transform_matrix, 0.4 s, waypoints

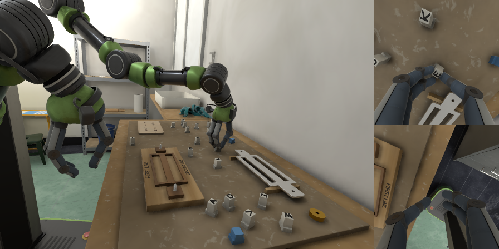R 404 -293 895, 0 0 -100, -72 -69 0, 21, tips 0 -19 145, 12 18 146, -12 18 146. L 730 4 842, -4 -3 -100, 81 59 -5, 7, tips 0 13 145, 12 -13 147, -12 -8 145. Base. Camera 596 -625 1080, 2 96 -27, 100 0 7
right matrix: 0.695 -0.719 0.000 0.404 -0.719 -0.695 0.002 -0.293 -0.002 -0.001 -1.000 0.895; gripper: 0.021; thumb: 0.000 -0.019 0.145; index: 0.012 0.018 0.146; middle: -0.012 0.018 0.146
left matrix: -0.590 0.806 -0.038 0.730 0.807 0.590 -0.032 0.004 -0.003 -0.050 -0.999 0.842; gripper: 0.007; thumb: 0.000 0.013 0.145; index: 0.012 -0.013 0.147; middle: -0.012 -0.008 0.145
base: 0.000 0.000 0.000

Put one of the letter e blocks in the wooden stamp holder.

right matrix: 0.695 -0.719 0.000 0.404 -0.719 -0.695 0.002 -0.293 -0.002 -0.002 -1.000 0.895; thumb: 0.000 -0.020 0.145; index: 0.012 0.019 0.146; middle: -0.012 0.019 0.146
left matrix: -0.659 0.752 -0.037 0.725 0.752 0.658 -0.034 -0.001 -0.002 -0.050 -0.999 0.877; gripper: 0.000; thumb: 0.000 0.011 0.144; index: 0.012 -0.007 0.145; middle: -0.012 -0.008 0.146
